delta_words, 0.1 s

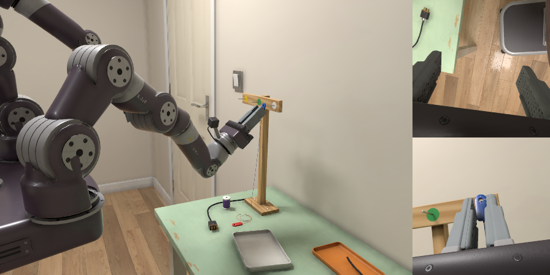R 154 168 960, 71 -63 31, 40 0 -92, 15. L -270 184 893, 27 94 -18, -90 18 -40, 94. Base. Camera 1314, 0 25 97, 100 1 0

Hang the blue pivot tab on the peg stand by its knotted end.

R right 5 down 1 away 2 tipaway 0 close 15 L tipaway 0 B500500500
